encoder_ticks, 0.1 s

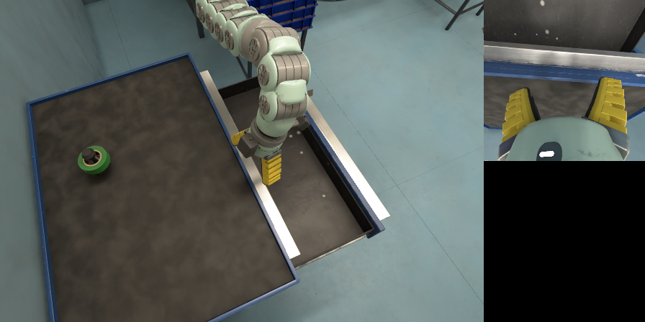R joints -26 32 -33 5 -10 -38 74, 420 431 254, 26 -2 -96, -22 97 -8, 79. Torso joints 596. Camera 550 691 820, -17 -42 -89, -92 40 -2
1752,2416,1673,2107,1937,1612,2895,79,596

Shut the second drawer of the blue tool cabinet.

1689,2405,1666,2108,1918,1607,2989,79,596
